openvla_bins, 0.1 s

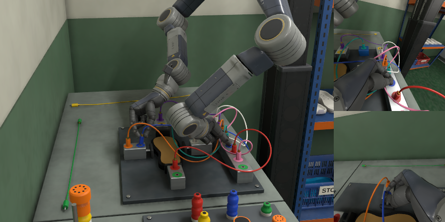R -75 68 1180, 2 94 -34, -100 4 5, 0, tips 18 36 124, 16 57 125, 7 44 65, -10 42 58, -22 41 52. L 182 92 1170, 71 60 37, 14 39 -91, 0, tips 13 -46 124, 17 -53 126, 6 -45 63, -11 -43 56, -22 -42 51. Base. Camera 593, 0 -93 -38

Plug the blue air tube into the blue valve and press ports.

128 129 128 128 128 128 0 128 129 128 128 127 128 128 128 128 128 128 128 128 128 128 128 128 128 128 128 128 0 128 128 128 128 128 128 128 128 128 128 128 128 128 128 128 128 128 128
